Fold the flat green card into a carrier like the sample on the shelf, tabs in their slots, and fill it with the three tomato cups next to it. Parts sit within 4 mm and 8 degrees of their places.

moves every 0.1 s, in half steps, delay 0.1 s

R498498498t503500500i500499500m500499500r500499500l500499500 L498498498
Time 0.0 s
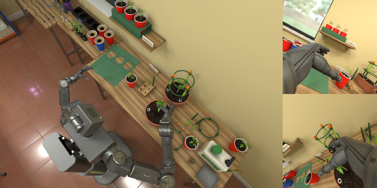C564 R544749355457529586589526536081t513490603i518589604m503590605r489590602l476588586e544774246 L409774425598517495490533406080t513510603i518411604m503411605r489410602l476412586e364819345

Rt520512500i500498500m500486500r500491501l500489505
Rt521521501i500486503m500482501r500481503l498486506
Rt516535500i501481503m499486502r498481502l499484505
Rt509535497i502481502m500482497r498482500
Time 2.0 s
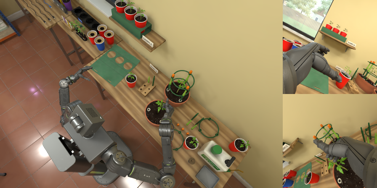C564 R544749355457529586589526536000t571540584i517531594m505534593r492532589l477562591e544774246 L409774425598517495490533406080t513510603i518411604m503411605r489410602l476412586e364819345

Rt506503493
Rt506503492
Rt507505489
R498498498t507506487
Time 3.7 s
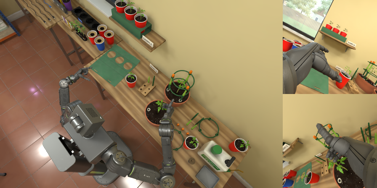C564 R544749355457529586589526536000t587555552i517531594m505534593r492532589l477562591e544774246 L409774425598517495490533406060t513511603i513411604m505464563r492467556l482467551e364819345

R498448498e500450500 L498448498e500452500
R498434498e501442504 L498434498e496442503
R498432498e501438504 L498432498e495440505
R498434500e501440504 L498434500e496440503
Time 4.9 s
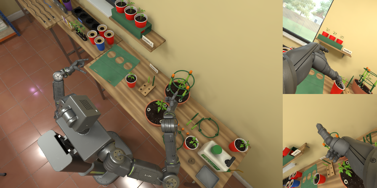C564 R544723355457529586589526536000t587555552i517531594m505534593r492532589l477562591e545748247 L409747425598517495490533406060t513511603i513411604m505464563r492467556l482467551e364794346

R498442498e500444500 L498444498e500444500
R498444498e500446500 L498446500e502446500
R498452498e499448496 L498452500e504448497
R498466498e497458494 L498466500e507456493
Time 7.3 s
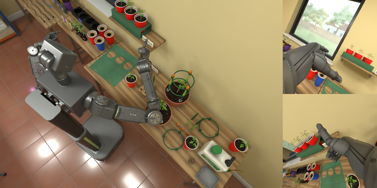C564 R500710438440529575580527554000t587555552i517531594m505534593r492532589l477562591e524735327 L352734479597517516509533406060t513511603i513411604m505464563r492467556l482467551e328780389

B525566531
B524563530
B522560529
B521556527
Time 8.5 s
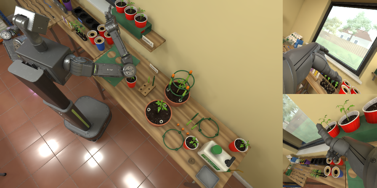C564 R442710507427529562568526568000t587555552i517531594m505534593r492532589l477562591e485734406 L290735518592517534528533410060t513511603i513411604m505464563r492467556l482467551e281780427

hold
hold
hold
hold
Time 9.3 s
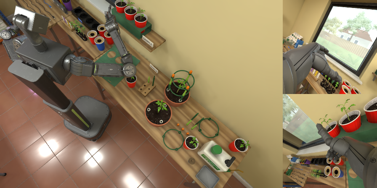C564 R442710507427529562568526569000t587555552i517531594m505534593r492532589l477562591e485735407 L290734518592517535528533410060t513511603i513411604m505464563r492467556l482467551e280780427

R505540505496500487500 L555530495496516516500t500495501
R509566511493500479500 L585550494495524524500i500505501
R510582513491498473500 L605560495493530527500t500496501i500503501
R510594515490498470500 L618566492492532531500t500483503i500517502m501500498r500500498l501500498
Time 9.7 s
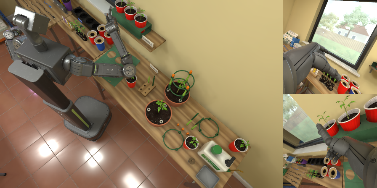C564 R443717508429535561570523568000t587555552i517531594m505534593r492532589l477562591e485735407 L298740517593525527517533407053t513507604i513418606m505464563r492467556l482467551e281780427

R512598516488498468500 L622568491492534533500t500498500i500500499m501500500r500500499l500500499
R512600516488500466500 L624570489492534533500t500491502i500510501m500500499l500500499
R512600516488500466500 L624570489492532531500t500508498i500491498m500500501l500500501
R512602516488500466500 L626570487494530530500t500505499
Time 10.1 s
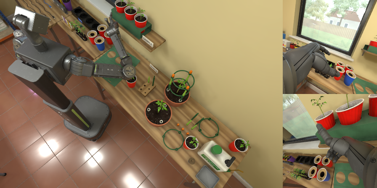C564 R445732511436551558572515567000t587555552i517532594m505534593r492532589l477562591e484739406 L318751516590542509495530405040t513498606i513426607m505464562r492467555l482467549e281780427

R514602514488498466500 L626570487495528528500
R517602512488498466500 L629568486495526526500
R519602510488498466500e491518505 L629568486495524526500i500499500e521516539
R521600511488500466500 L629568484495522524500
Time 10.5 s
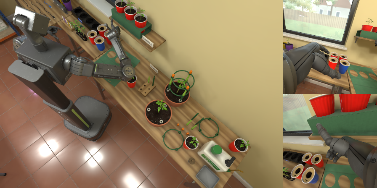C564 R448749513446565553574506567000t587555552i517532594m505534593r492532589l477562591e482743407 L338763514584555494477525406050t513503605i513418605m505464563r492467555l482467550e281781430

R523600509488500464500 L629566484495520522500
R525600507488500464500 L629566484496520520500
R528600505486498464500 L629566482496518518500
R530600504486498464500 L631566482496518518500e570526535
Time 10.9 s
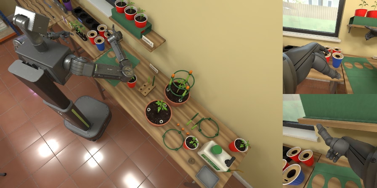C564 R452765515459577549574497568000t587555552i517532594m505534593r492532589l477562591e480746408 L358774511576563483464519409050t513504605i513417605m505464563r492467555l482467550e286784436

R532598504486498464500 L631566482496516516500e563520542
R534598502488500464500 L631566482496516516500e556516549
R536598500488500466500 L631566482498516516500e556512551
R536598500488500466500 L629566482498516516500e553508561
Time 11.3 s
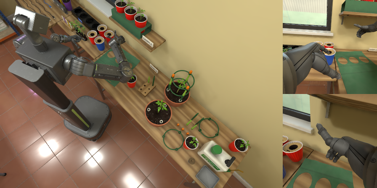C564 R458782516474587542571488569000t587555552i517532594m505534593r492532589l477562591e478750409 L378784509568569475454513412050t513504605i513417605m505464563r492467555l482467550e296787443

R538596501488498466500 L631566482498516516500e552502571
R538596505488498468500 L631566482496516516500e555498577
R541594509488498470500 L631568482496516516500e556492585
R542594517487498474500 L629570484496514516500e557486594
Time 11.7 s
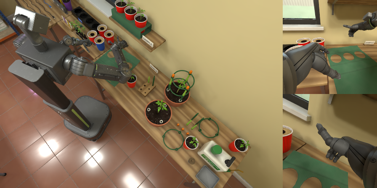C564 R465797516490593536568480571000t587555552i517532594m505534593r492532589l477562591e475754410 L399795506559574468446508416050t513504605i513417605m505464563r492467555l482467550e304788452

R543590524488498480500 L625574485498514516500e558478598
R544588532488498484500 L619582486498512514500e563472596
R546584538489498491500 L610590489499510510500e568468587
R543576542489498495500 L599596494499506508500e577472560
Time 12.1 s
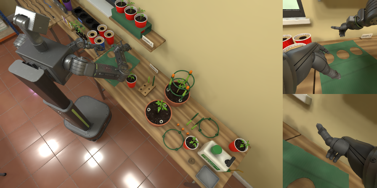C564 R473812520499596529565478573000t587555552i517532594m505534593r492532589l477562591e471758416 L418807503551577462439501421050t513504605i513418605m505464563r492467555l482467550e313786467

R541564543490498499500 L587598499
R532550538492498501500 L568588500
R526534531496500503500 L550572500
R514520518498500502500 L530546500502500500500
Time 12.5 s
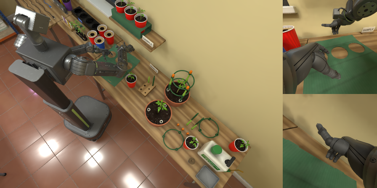C564 R479823526499597524564482575000t587555552i517532594m505534593r492532589l477562591e466760425 L432822503547579460437499423050t513504605i513418605m505464563r492467555l482467550e325782474

R507508509 L514524500
hold
hold
hold
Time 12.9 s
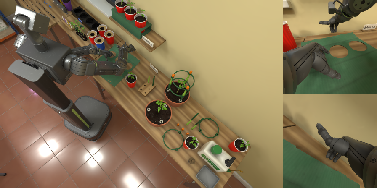C564 R481825528499597523564483575000t587555552i517532594m505534593r492532589l477562591e464760429 L435827503547579461437500423050t513504605i513418605m505464563r492467555l482467550e330781474

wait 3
R496498500
L496498500
R496498500
hold
hold
R498502500 L498510498
R498508500 L498520498
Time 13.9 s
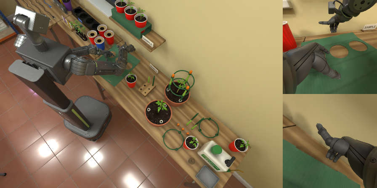C564 R481825528499597523564483575000t587555552i517532594m505534593r492532589l477562591e464760429 L435827503547579461437500423050t513504605i513418605m505464563r492467555l482467550e330781474

R498512498 L500528496
R498512498 L498528498
R498512498 L500526498
R498512498 L498522498
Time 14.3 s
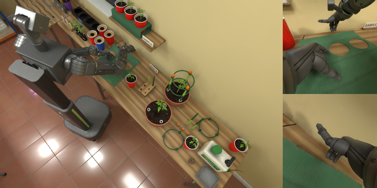C564 R481827528499597524564483575000t587555552i517532594m505534593r492532589l477562591e463760430 L435830503548579461437500423051t513504605i513418605m505464563r492467555l482467550e331781473

L499522496
Lt497499500
hold
Lt494498499i497499499
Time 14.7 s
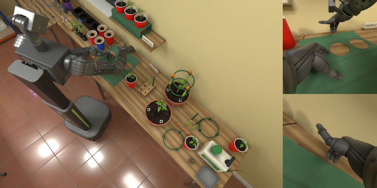C564 R480828528499597524564482575000t587555552i517532594m505534593r492532589l477562591e462761431 L435831503548578461437501423052t517505605i515418606m505464563r492467555l482467550e332781474

Lt493498499
Li496499499
Lt492497500
Lt491496500i495500500
R502502500 Lt490496500
